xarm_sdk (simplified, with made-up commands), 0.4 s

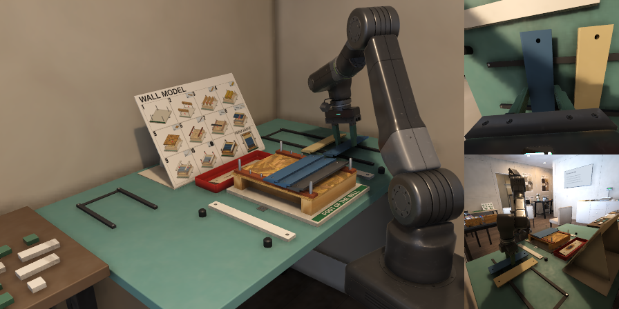R 545 -261 22, -18 -4 -98, 95 24 -19, 51. Base. Camera -444 788 534, 80 -48 -36, -53 -85 -5
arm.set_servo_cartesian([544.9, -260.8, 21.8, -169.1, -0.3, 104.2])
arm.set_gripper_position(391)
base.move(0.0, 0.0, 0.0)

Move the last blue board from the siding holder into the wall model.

arm.set_servo_cartesian([527.3, -194.6, 65.8, -169.1, -0.3, 104.2])
arm.set_gripper_position(306)
base.move(0.0, 0.1, 0.0)
